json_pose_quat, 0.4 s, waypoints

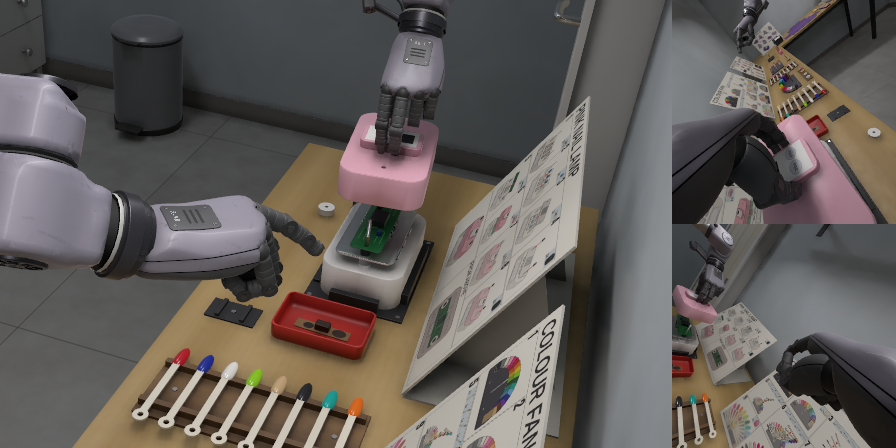R 329 -200 293, 35 33 -88, 64 60 48, 0, tips 32 78 95, 26 110 122, 5 41 64, -11 37 59, -27 36 54. L 326 306 216, 1 0 -100, -11 99 0, 46, tips 15 -17 124, 23 -77 125, 5 -78 125, -12 -43 55, -28 -40 51. Base. Camera 540 -787 759, -21 82 -53, 95 30 10
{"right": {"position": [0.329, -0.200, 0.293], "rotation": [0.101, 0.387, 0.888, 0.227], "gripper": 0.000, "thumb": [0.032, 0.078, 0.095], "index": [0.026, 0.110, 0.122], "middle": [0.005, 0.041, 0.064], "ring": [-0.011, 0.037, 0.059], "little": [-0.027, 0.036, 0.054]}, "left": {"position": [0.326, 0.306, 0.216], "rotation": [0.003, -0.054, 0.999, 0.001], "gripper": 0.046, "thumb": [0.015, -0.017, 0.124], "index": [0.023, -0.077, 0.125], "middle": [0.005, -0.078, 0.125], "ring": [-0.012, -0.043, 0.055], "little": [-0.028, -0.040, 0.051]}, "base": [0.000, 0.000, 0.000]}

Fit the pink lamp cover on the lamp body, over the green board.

{"right": {"rotation": [0.100, 0.386, 0.888, 0.228], "thumb": [0.032, 0.079, 0.095], "index": [0.027, 0.110, 0.122], "ring": [-0.011, 0.037, 0.058]}, "left": {"position": [0.328, 0.291, 0.170], "rotation": [0.000, -0.010, 1.000, -0.003], "gripper": 0.031, "thumb": [0.018, -0.052, 0.113], "index": [0.021, -0.058, 0.121], "middle": [0.005, -0.058, 0.119], "ring": [-0.012, -0.042, 0.056], "little": [-0.027, -0.040, 0.051]}}
